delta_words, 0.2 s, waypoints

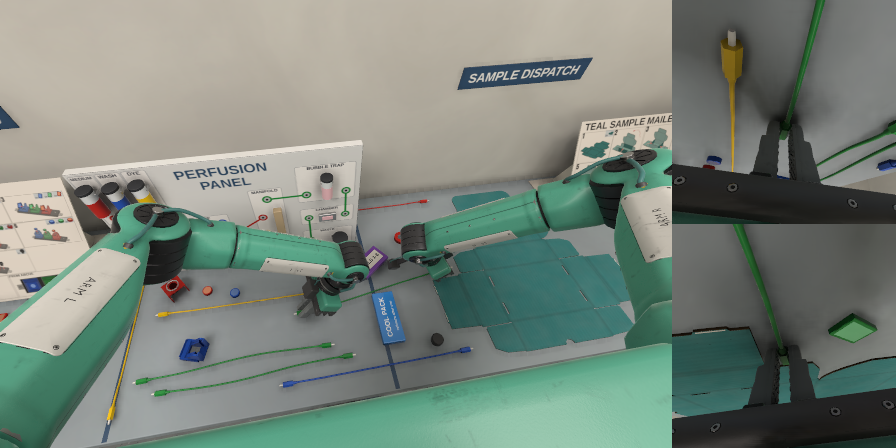R 297 745 443, 55 82 17, -28 -1 96, 11. L -82 743 320, -54 83 -16, 27 -1 -96, 10. Base. Camera 761, 0 78 63, 100 0 0

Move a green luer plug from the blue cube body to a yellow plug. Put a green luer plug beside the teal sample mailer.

R right 0 tipaway 0 open 12 L down 1 open 14 B500500500
